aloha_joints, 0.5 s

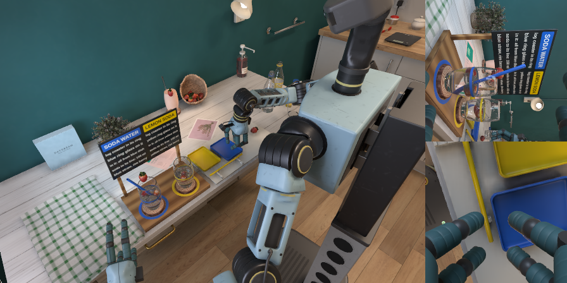R joints 50 18 -68 109 -133 101 -87, 406 3 110, 16 7 -99, 94 -30 13, 20, tips 18 -18 131, 19 18 131, -19 18 131, -19 -18 131. L joints -21 34 58 69 122 -90 85, 339 568 165, 86 -51 -7, 3 -8 100, 112, tips 19 66 131, 19 -66 131, -19 -66 131, -19 66 131. Torso joints 710. Base. Camera -102 639 823, 54 -54 -65, -73 -68 -4
[-0.369, 0.598, 1.020, 1.208, 2.123, -1.563, 1.486, 1.00, 0.019, 0.066, 0.131, 0.019, -0.066, 0.131, -0.019, -0.066, 0.131, -0.019, 0.066, 0.131, 0.876, 0.320, -1.186, 1.896, -2.318, 1.759, -1.518, 0.18, 0.018, -0.018, 0.131, 0.019, 0.018, 0.131, -0.019, 0.018, 0.131, -0.019, -0.018, 0.131, 0.710, 0.000, 0.000, 0.000]

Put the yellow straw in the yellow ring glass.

[-0.372, 0.594, 1.022, 1.217, 2.124, -1.562, 1.489, 1.00, 0.019, 0.066, 0.131, 0.019, -0.066, 0.131, -0.019, -0.066, 0.131, -0.019, 0.066, 0.131, 0.969, -0.117, -1.291, 1.282, -2.252, 1.688, -1.769, 0.18, 0.018, -0.018, 0.131, 0.019, 0.018, 0.131, -0.019, 0.018, 0.131, -0.019, -0.018, 0.131, 0.710, 0.000, 0.000, 0.000]
